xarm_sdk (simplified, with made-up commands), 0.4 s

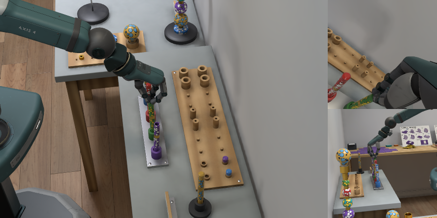R 504 142 161, 0 0 -100, 96 28 0, 0, tips 14 40 124, 23 49 125, 6 52 124. Base. Camera 835 -831 1210, -20 65 -73, 96 27 -2
arm.set_servo_cartesian([503.9, 141.7, 161.4, 179.8, 0.1, 106.0])
arm.set_gripper_position(0)
arm.move_thumb(14.2, 39.8, 123.6)
arm.move_index(22.8, 48.9, 125.2)
arm.move_middle(6.0, 52.3, 123.8)
base.move(0.0, 0.0, 0.0)

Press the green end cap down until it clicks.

arm.set_servo_cartesian([504.1, 141.9, 161.4, 179.8, 0.0, 106.1])
arm.set_gripper_position(111)
arm.move_thumb(15.1, 33.3, 124.6)
arm.move_index(23.5, 60.9, 126.1)
arm.move_middle(6.8, 59.9, 125.6)
base.move(0.1, 0.0, 0.0)
